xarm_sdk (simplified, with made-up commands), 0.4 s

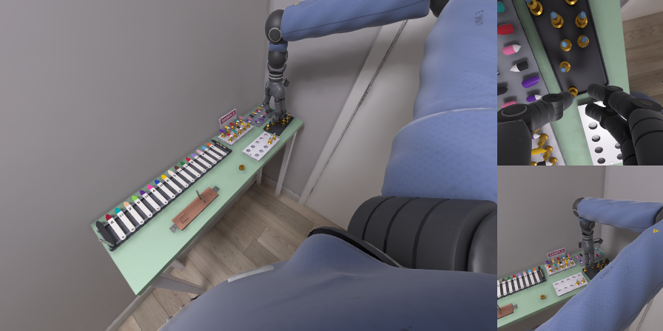R 734 -451 88, -4 -2 -100, -98 -17 4, 17, tips 0 -21 177, 15 19 178, -15 18 178. Base. Camera 126 -39 571, 58 -27 -77, -42 -91 0
arm.set_servo_cartesian([734.5, -451.0, 87.6, 177.6, -0.5, -79.9])
arm.set_gripper_position(96)
arm.move_thumb(0.0, -20.9, 176.9)
arm.move_index(15.2, 19.0, 178.0)
arm.move_middle(-15.2, 18.5, 178.2)
base.move(0.0, 0.0, 0.0)

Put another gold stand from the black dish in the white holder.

arm.set_servo_cartesian([766.3, -474.1, 76.7, 178.3, -0.8, -79.9])
arm.set_gripper_position(100)
arm.move_thumb(0.0, -21.1, 176.9)
arm.move_index(15.2, 19.7, 177.7)
arm.move_middle(-15.2, 18.8, 178.3)
